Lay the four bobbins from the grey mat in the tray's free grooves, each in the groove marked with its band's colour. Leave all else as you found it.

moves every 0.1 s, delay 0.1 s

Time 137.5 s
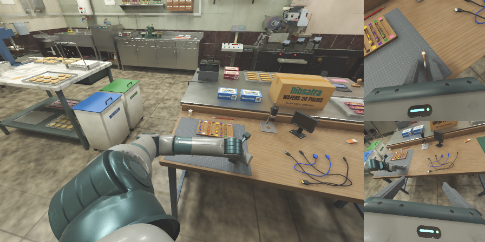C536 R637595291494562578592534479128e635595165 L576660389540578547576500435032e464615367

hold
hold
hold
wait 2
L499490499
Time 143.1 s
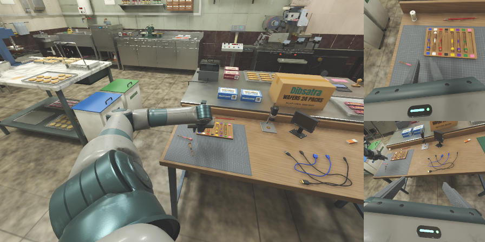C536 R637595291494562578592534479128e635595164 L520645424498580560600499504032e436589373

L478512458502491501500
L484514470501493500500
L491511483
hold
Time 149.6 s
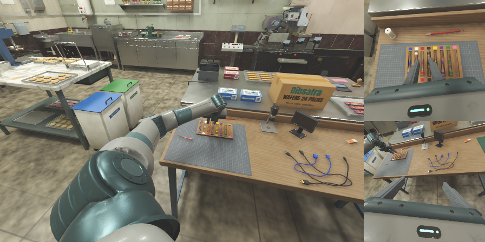C536 R637595291494562578592534479128e635595164 L544647454502584555600500497032e468598377

L472492487500478501500
L472493487501478501500e500497501
L473495487501478501500e500492503
L473495487501479501500e498488505
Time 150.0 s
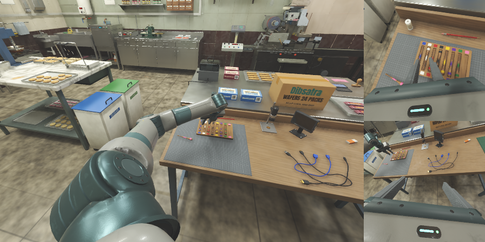C536 R637595291494562578592534479128e635595164 L535645449487583554597500524032e466597377

L472497486500479501500e499488505
L472497487500479501500e500488505
L473498487500478500500e500489504
L473498486500478500500e500490504
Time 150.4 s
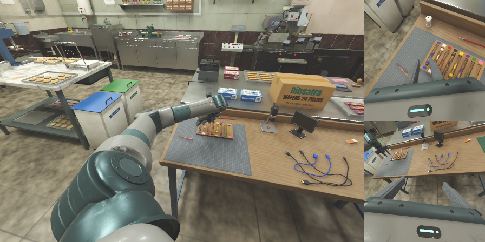C536 R637595291494562578592534479128e635595164 L525645445473583549588500548032e465592379

L472498486500479500500e500490504
L473500486500479501500e500490503
L473501486500479501500e500490503
L473502486501478501500e500491503
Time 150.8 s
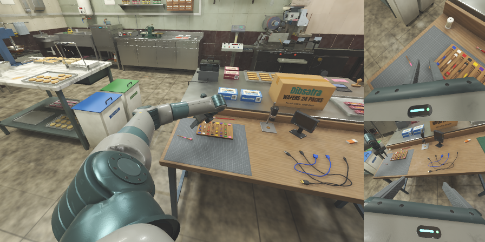C536 R637595291494562578592534479128e635595164 L515645440461583540572500569032e463588380

L473503486501478500500e499491503
L474504486501479500500e497492502
L474506487500480500500e498493502
L479508489500484501500e501498501
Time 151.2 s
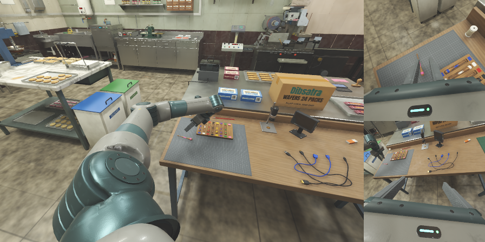C536 R637595291494562578592534479128e635595164 L506647436451582530551499586032e461585381

L486509491500488500500
L492507494
hold
hold
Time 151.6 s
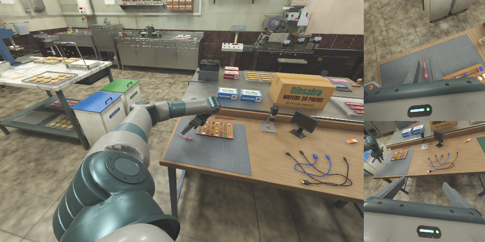C536 R637595291494562578592534479128e635595164 L502650434448582524542500591032e460585380

hold
L500509498
L499518498
L499524498
L499522498
